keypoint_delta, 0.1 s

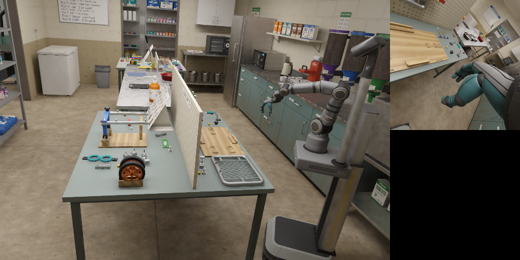R 524 580 1785, 0 100 0, -53 0 85, 49, tips 12 9 104, 18 70 105, 3 70 105. Base. Camera 831, 3 38 92, 100 -8 0

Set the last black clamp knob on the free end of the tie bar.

R500500501503500496498500503t500500500i500500500m500500500 B534458549
